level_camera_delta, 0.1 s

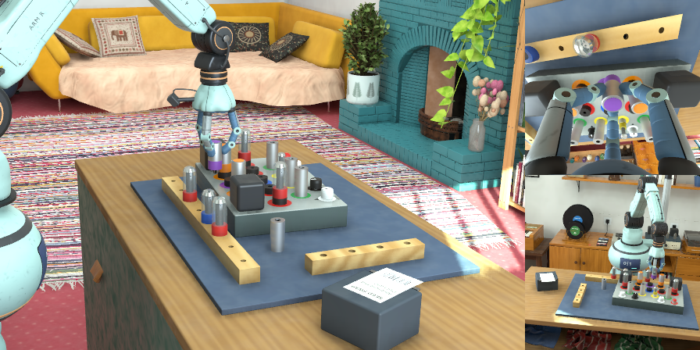R -100 501 1739, 1 100 0, 31 0 95, 24, tips 0 -19 145, 17 10 146, -18 11 146. Base. Camera 646, 0 31 95, 100 -1 0

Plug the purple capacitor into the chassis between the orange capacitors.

R529494495500491500485t500527483i464479470m534479472 B500500500
